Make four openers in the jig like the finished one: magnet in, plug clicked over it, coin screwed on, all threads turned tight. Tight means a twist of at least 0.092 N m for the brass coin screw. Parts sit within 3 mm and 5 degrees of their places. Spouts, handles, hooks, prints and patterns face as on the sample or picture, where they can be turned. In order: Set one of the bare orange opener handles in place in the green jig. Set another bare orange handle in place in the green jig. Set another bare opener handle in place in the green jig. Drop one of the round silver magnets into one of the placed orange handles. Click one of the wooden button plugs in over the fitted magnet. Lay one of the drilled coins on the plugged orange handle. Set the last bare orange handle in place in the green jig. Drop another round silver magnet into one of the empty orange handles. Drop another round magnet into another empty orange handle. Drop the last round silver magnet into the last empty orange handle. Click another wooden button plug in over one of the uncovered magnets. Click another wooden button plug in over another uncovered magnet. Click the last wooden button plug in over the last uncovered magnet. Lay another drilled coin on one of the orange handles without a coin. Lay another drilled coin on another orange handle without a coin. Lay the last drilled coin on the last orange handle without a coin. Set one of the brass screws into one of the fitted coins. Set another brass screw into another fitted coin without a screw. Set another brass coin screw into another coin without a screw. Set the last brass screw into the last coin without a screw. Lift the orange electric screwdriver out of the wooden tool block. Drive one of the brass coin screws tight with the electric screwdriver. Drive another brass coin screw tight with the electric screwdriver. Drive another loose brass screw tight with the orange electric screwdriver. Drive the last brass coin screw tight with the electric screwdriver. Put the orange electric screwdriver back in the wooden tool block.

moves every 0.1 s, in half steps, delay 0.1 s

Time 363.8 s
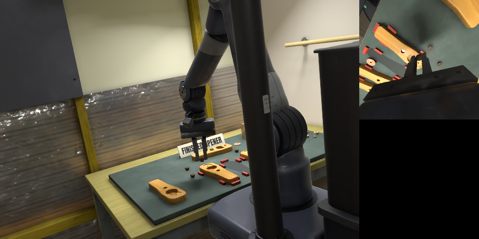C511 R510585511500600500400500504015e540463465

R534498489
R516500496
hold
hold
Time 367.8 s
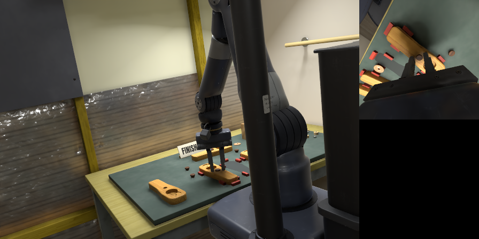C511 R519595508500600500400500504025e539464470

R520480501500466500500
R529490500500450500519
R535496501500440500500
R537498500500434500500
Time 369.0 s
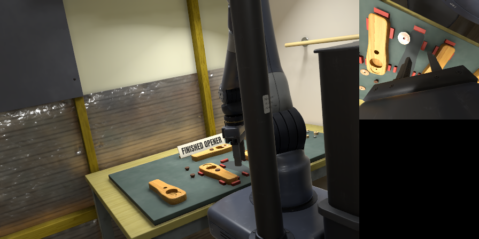C511 R539591508500600500465500406044e548462464

R537500500500432500500
R537500500500432500500
R535498501501436498500
R533498501501442498500
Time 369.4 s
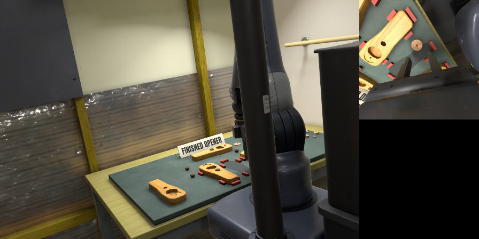C511 R547591508500600500516500401044e551461463

R523500500500460500500
R513500499500478500500
hold
R502500501500498500500
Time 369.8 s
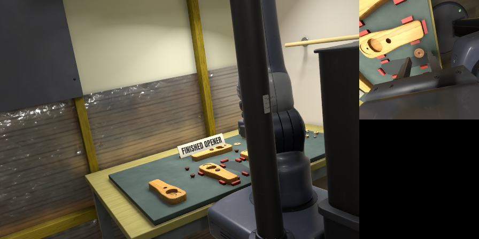C511 R552591508500600500546499411044e552461463

hold
hold
hold
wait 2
R500508500
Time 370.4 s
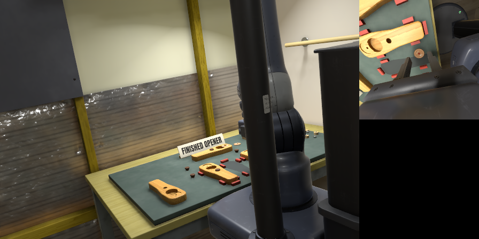C511 R553591508500600500547499412044e552461463

R500516500
R500522500
R501526498502500501500
R500520500
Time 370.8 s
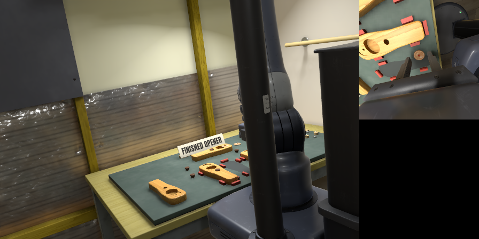C511 R552595508500600500547500412044e552462467

R500512500
R500506500
R500504500
hold
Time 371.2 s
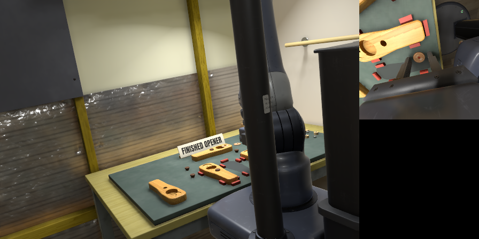C511 R552597508500600500547500412044e552463471

hold
hold
R501500498500500500460
R501500498500500500460
R500500500500500500461
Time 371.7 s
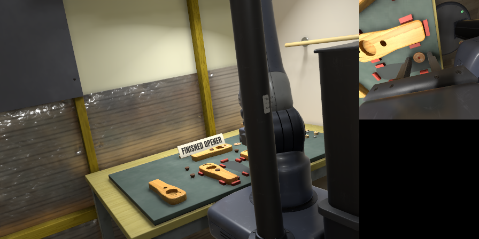C511 R552598508500600500547500412039e552463471

hold
hold
hold
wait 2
R500486500
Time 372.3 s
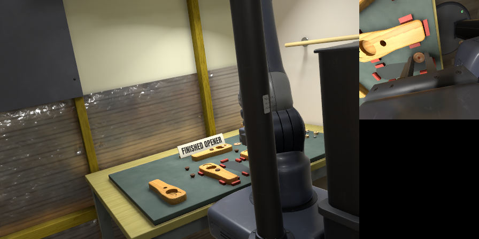C511 R552598508500600500547500412030e552463471

R498472499500504500500
R491460502500516500500
R479458507500530500500
R468472512500546500500
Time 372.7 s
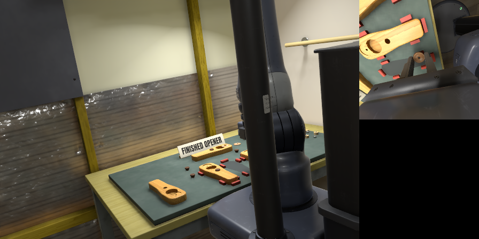C511 R551591508500600501539500408030e552462465

R461490514500560500500
R459498514500564500500
R457500513500566500500
R457500515499566502500
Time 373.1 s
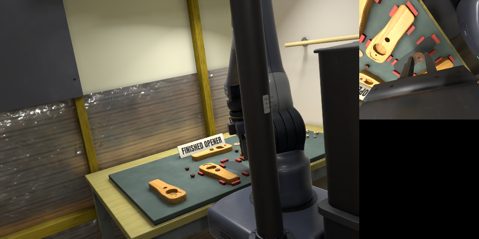C511 R542589511501600501495501400030e550461463

R457500515501564502500
R457500513502564501500
R457500513500566500500
R457500513500566500500
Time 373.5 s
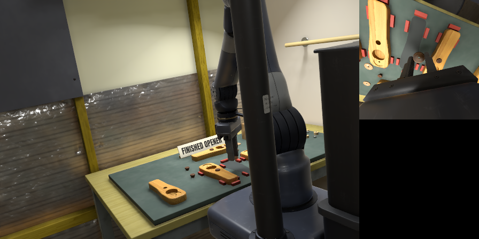C511 R532589515502600501448502415030e546462466

R459500514500564500500
R459498514501564502500
R457500513501566502500
R457500513500566500500
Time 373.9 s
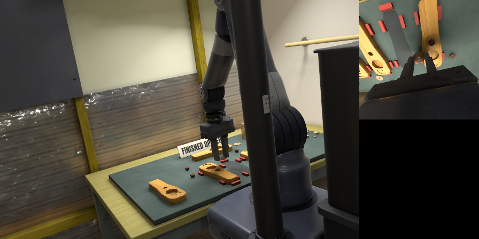C511 R523589518502600501413502450030e542463470

R459500514500564500500
R461498514500562500500
R464498511500556500500
R475500508502540501500
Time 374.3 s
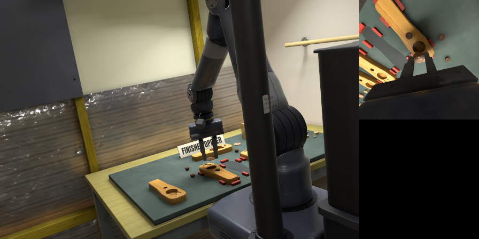C511 R514589522502600500400502496030e538465473

R488500505501522502500
R496500501
R500500500500502500500
hold
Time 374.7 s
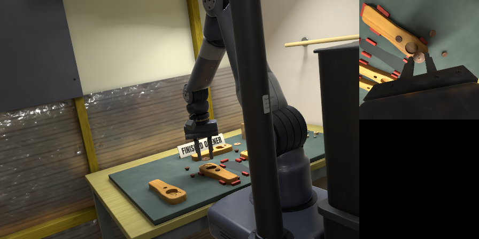C511 R511589523502600501401502511030e536466475

hold
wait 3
R502504499
R502510499
R502520501
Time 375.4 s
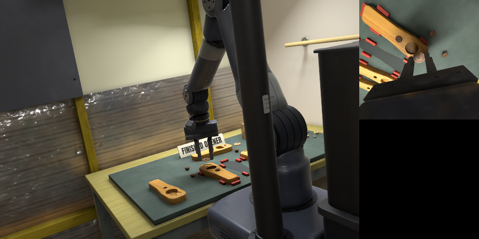C511 R511590522502600501401502511030e536466475

R500524500
R500518500
R502510499
R502506501
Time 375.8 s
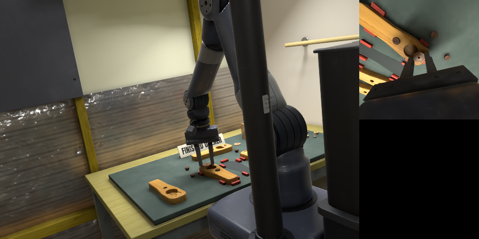C511 R511594523502600500401502511030e534468478

hold
hold
R500502500500500500510
R500502500500500500507
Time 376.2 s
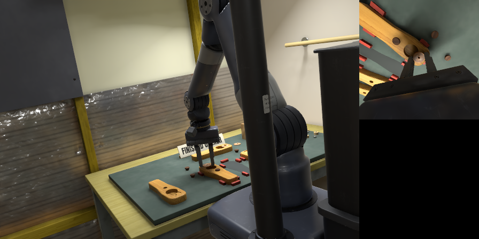C511 R511594523502600500401502511030e534468479

hold
hold
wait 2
R494488490500496500500
R485474477500490500536
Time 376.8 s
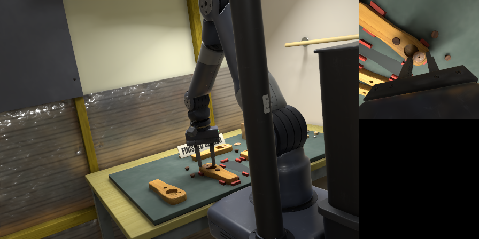C511 R511594523502600500401502511036e534468479

R467470452500480500500
R451474429499470502500
R442486416499462502500
R439496413500460500500
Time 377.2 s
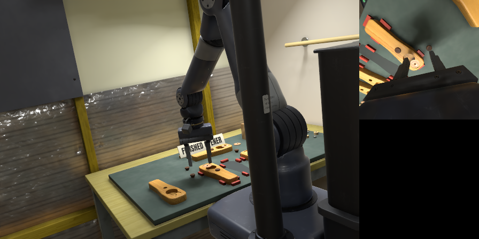C511 R504589513501600501400501496059e534465470

R437500410498460499500
R436498408498458501500
R439500413498460501500
R445500421498466501500
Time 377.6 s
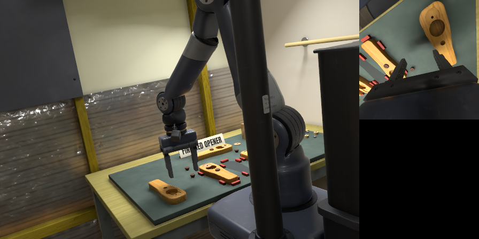C511 R490588494501600501406502465072e530464462

R461500444499476502500
R481500470499486502500
R493500488
R497500497498498501500
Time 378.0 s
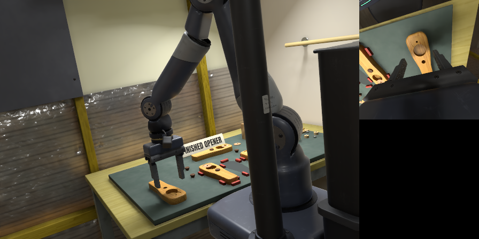C511 R481589482501600501415501448072e527464458

hold
hold
hold
hold
hold
